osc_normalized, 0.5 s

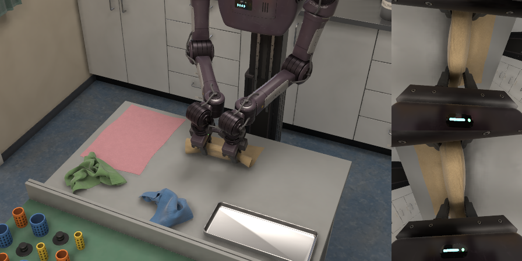R 392 -63 864, -32 0 -95, 95 0 -32, 33. L 392 53 865, -33 0 -94, -94 1 33, 31. Base. Camera 1699 501 2069, -71 -33 -62, -41 91 -1

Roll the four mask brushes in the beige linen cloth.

[-0.037, 0.000, -0.027, -0.007, -0.323, -0.015, 0.45, -0.035, 0.000, -0.038, 0.002, -0.339, -0.003, 0.48, 0.000, 0.000, 0.000]
